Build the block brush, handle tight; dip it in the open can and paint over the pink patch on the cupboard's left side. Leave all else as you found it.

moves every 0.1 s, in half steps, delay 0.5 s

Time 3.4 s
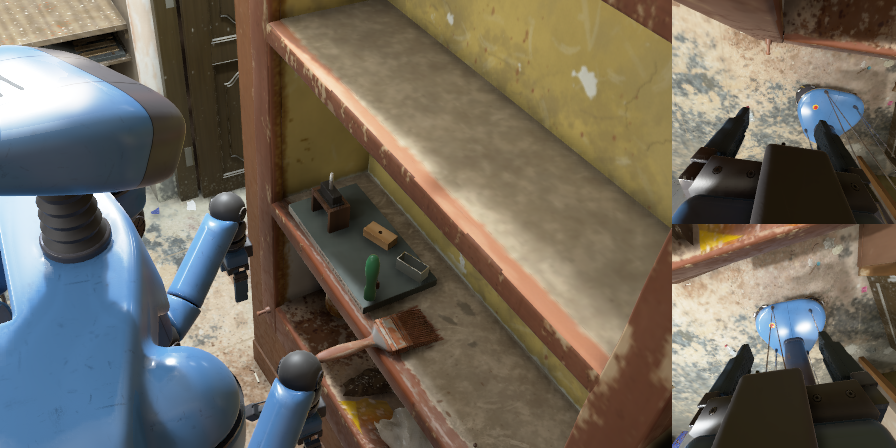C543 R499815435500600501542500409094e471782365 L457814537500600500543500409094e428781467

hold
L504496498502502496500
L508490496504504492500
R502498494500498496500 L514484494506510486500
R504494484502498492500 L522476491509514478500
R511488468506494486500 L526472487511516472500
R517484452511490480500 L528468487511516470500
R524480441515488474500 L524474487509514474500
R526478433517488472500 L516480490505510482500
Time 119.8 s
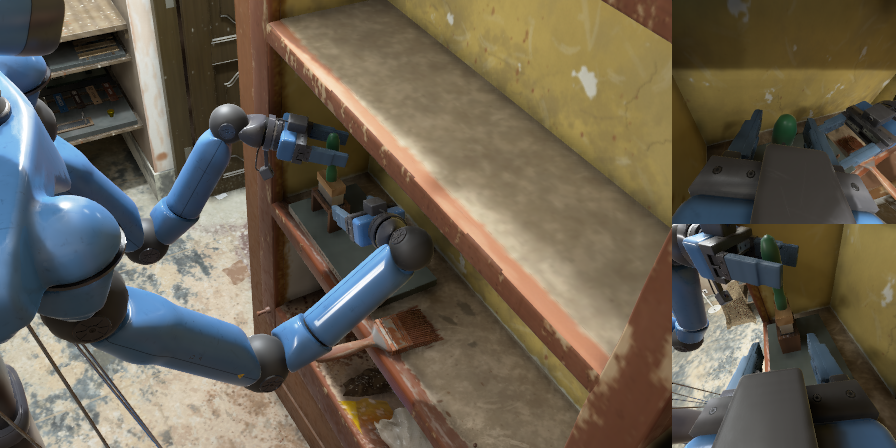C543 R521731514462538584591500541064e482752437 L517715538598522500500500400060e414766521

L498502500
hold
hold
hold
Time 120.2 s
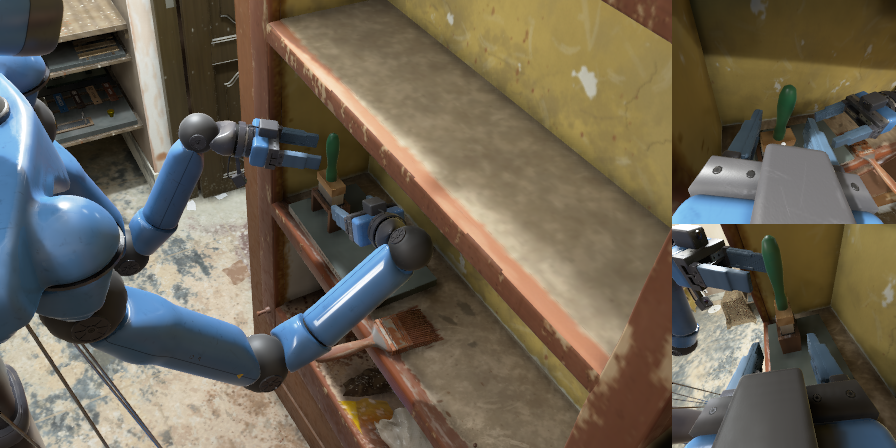C543 R521731514462538584591500541064e482752437 L503716537597521509509500400060e405770517

hold
hold
hold
hold
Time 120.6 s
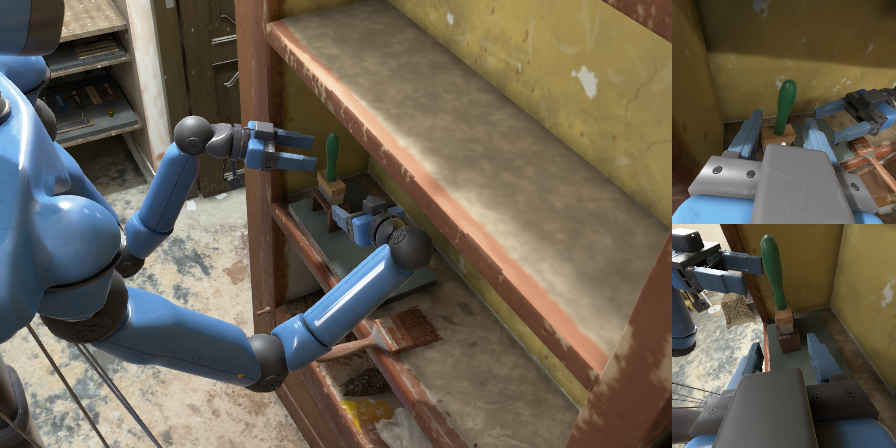C543 R521731514462538584591500541064e482752437 L502717537597521510510500400060e403771516

hold
hold
hold
hold
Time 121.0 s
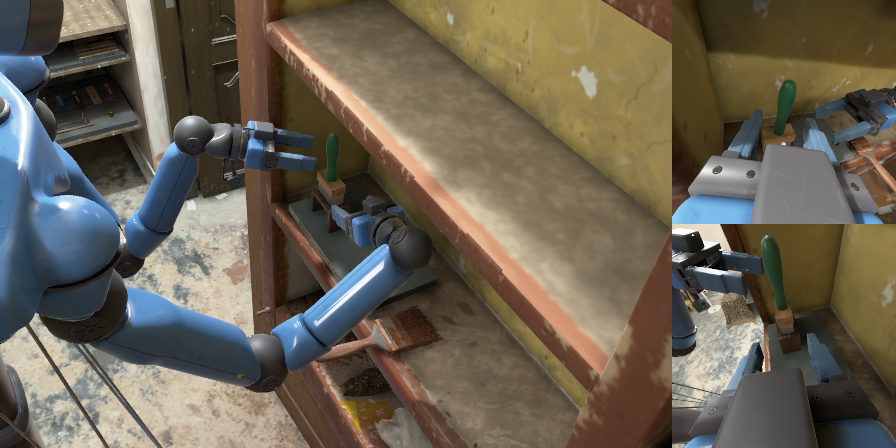C543 R521731514462538584591500541064e482752437 L502717537597521510510500400060e403771516

hold
hold
hold
hold
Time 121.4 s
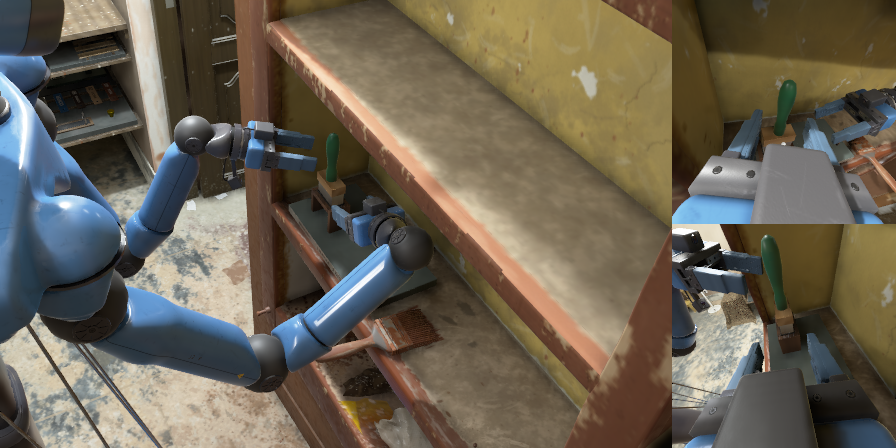C543 R521731514462538584591500541064e482752437 L502717537597521510510500400060e403771516

hold
hold
hold
hold
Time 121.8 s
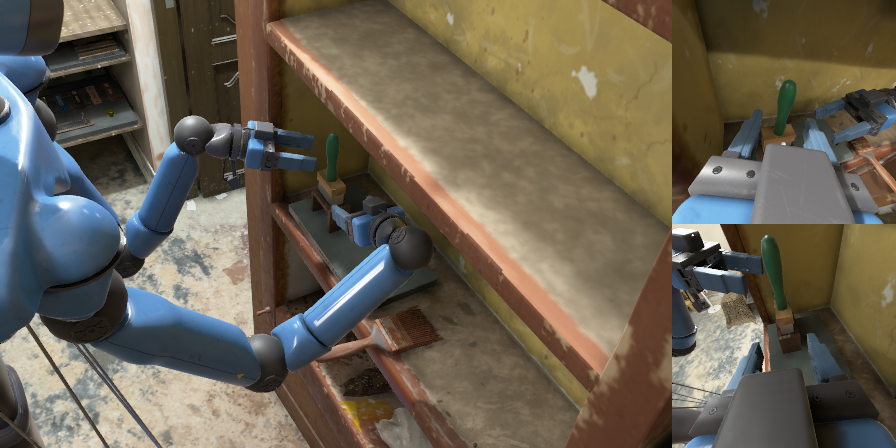C543 R521731514462538584591500541064e482752437 L502717537597521510510500400060e403771516

done
